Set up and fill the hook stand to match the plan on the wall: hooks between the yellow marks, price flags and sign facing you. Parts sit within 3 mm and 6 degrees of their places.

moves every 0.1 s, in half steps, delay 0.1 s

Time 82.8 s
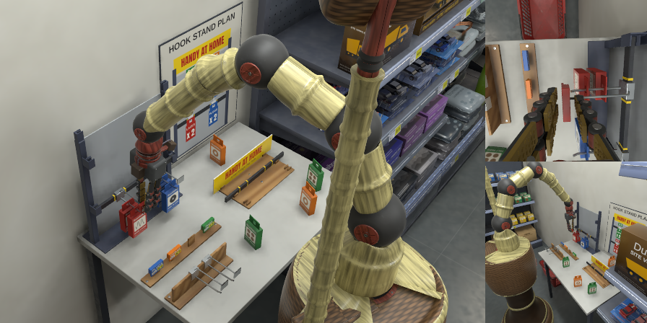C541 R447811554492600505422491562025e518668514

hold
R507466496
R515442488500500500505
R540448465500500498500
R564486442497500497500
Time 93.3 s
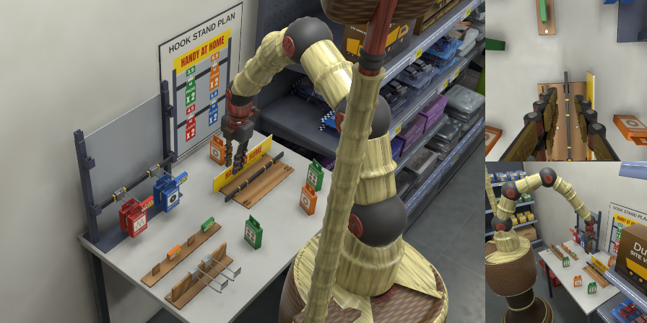C541 R510826613497600501422498562025e545677551

R562566581501500498500
R556562574501500498500
R549554564501500498500
R537538546
R524524531
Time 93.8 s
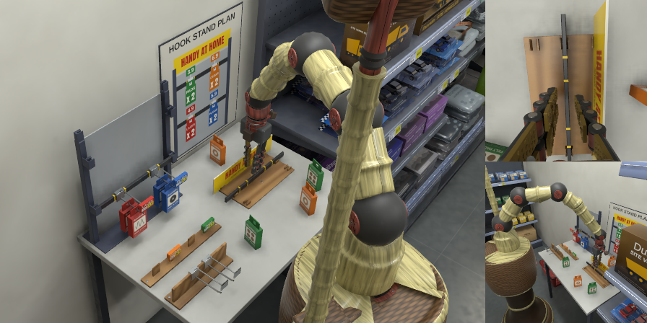C541 R525843633499600499422500562024e551696567

R510510514502500500500
R503500503
hold
hold
hold
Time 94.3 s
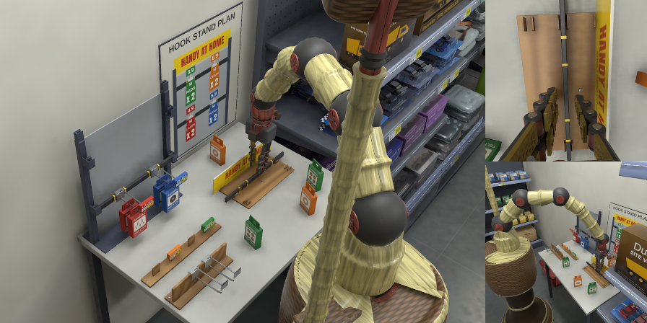C541 R529847638499600500422500563025e552700570

hold
R498496499
R497496497
hold
hold
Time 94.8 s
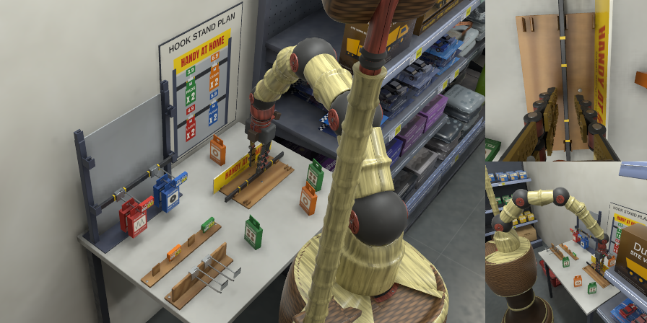C541 R528847638500600500422500563025e552700570

hold
hold
hold
hold
hold
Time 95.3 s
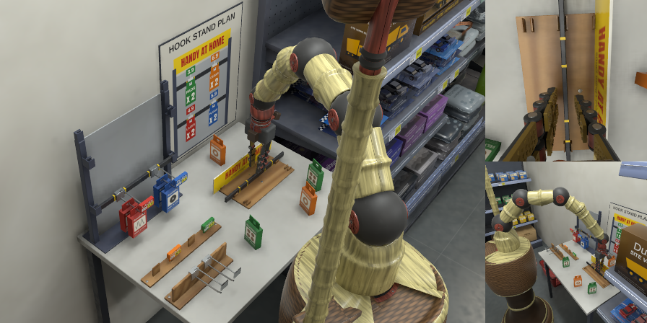C541 R528847638500600500422500563025e552700570

R501520496500500500496
R501544496
R501550496
R500534500
R501516498
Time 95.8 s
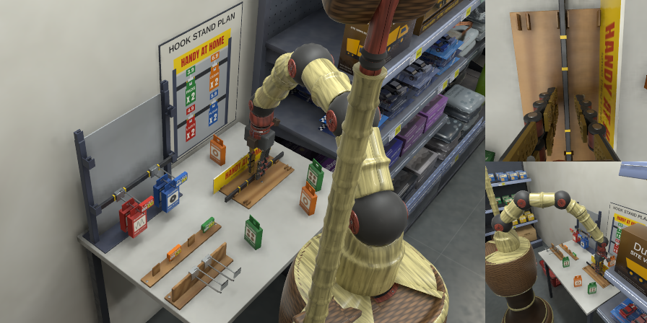C541 R528855638500600499422500563024e551706572

hold
hold
R500496498500502500479
hold
hold
